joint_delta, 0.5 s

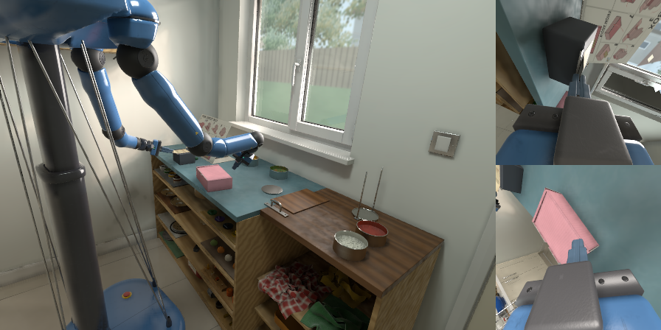R joints 1 31 61 38 -91 -32, 618 -87 941, 2 62 -79, 54 -67 -51, 0. L joints 49 20 51 78 -72 -11, 563 451 905, 85 -44 -28, 29 -6 96, 0. Torso joints 772. Base. Camera -300 -1031 1416, 69 64 -33, 69 -72 5

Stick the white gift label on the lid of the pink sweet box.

L510450672452462627501 B500500500
